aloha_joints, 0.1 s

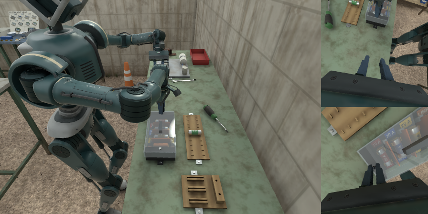R joints 87 18 -98 99 -95 82 102, 413 -14 74, 0 0 -100, -34 -94 0, 9. L joints 37 66 -31 114 -77 84 -52, 393 234 153, 0 -57 -82, -100 0 0, 30. Torso joints 453. Camera 437 -706 623, -3 80 -61, 100 3 -2
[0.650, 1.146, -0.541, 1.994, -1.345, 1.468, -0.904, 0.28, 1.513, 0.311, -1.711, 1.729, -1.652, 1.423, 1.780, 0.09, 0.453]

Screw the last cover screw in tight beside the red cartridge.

[0.650, 1.147, -0.541, 1.994, -1.345, 1.468, -0.904, 0.28, 1.501, 0.314, -1.698, 1.733, -1.661, 1.435, 2.299, 0.00, 0.453]
